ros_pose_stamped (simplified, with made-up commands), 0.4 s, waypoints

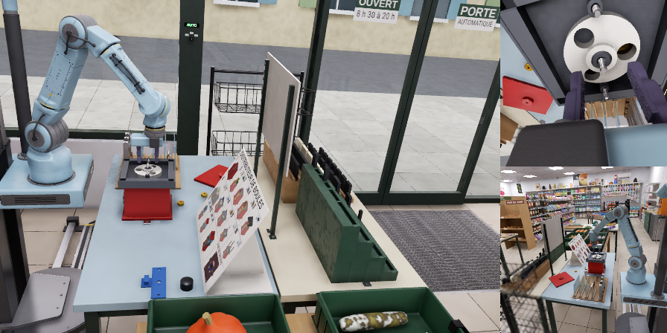R 437 -184 995, 0 0 -100, -100 2 0, 45. Base. Camera 433 -1578 1625, 22 88 -42, 98 -20 9
pose: {position: {x: 0.4374, y: -0.1844, z: 0.9951}, orientation: {x: 0.699, y: -0.715, z: 0.000, w: 0.001}}
gripper: {position: 0.0453}
base: {forward: 0.0000, left: 0.0000, turn_left: 0.000}

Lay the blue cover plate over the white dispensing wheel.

pose: {position: {x: 0.4352, y: -0.2428, z: 1.0257}, orientation: {x: 0.699, y: -0.716, z: 0.000, w: 0.001}}
base: {forward: 0.0001, left: 0.0002, turn_left: 0.000}
